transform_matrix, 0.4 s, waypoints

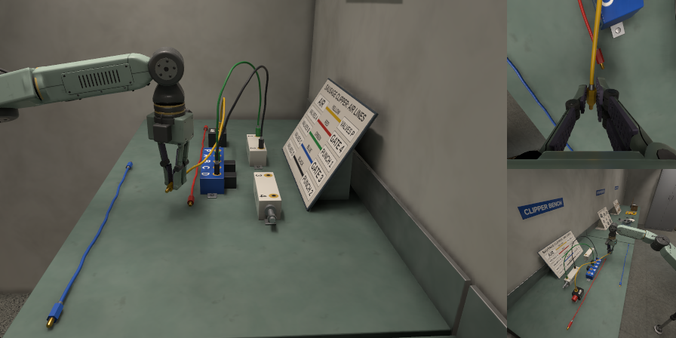R 831 -225 83, 0 3 -100, 93 -37 -1, 14. Base. Camera 934 -1074 452, 8 92 -38, 100 -8 2
matrix: 0.370 0.929 0.002 0.831 0.929 -0.369 0.028 -0.225 0.027 -0.009 -1.000 0.083; gripper: 0.014
base: 0.000 0.000 0.000

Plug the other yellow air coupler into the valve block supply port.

matrix: 0.402 0.896 0.187 0.838 0.790 -0.443 0.423 -0.207 0.462 -0.023 -0.887 0.101; gripper: 0.000
